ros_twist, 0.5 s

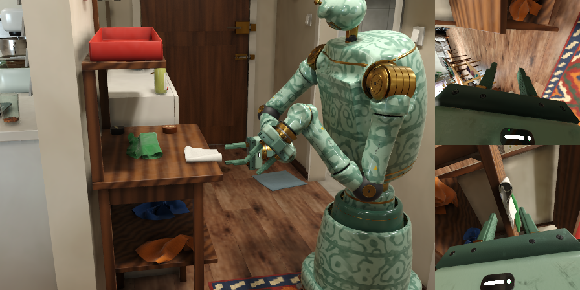R 521 -74 782, 100 0 -1, 1 -1 100, 47. L 492 161 828, 71 0 -70, -69 17 -70, 44. Base. Camera 848 1419 1324, -18 -93 -31, -98 19 0

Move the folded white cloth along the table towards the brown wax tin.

right_twist: {linear: {x: 0.025, y: 0.001, z: 0.004}, angular: {x: 0.00, y: -0.02, z: 0.02}}
right_gripper: {position: 0.047}
left_twist: {linear: {x: 0.000, y: 0.000, z: 0.000}, angular: {x: 0.00, y: 0.00, z: 0.00}}
left_gripper: {position: 0.044}
cmd_vel: {linear: {x: 0.000, y: 0.000}, angular: {z: 0.000}}
